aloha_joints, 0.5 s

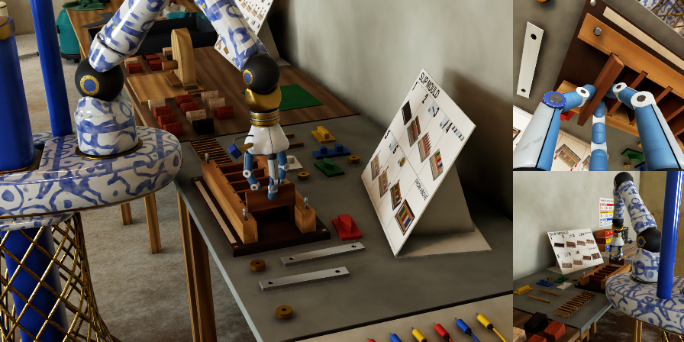R joints 24 34 -25 105 20 45 -155, 395 -316 961, 1 -1 -100, -11 99 -1, 14, tips 0 -13 147, 13 8 148, -13 8 147. Torso joints 595. Base. Camera 174 -1885 1638, 12 92 -37, 99 -15 -7
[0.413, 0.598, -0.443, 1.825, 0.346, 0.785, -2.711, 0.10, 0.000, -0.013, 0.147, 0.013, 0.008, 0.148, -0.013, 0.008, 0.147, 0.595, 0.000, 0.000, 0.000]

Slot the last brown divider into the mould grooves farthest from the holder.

[0.422, 0.617, -0.431, 1.830, 0.356, 0.760, -2.718, 0.00, 0.000, -0.004, 0.143, 0.012, 0.000, 0.146, -0.012, 0.002, 0.145, 0.595, 0.000, 0.000, 0.000]
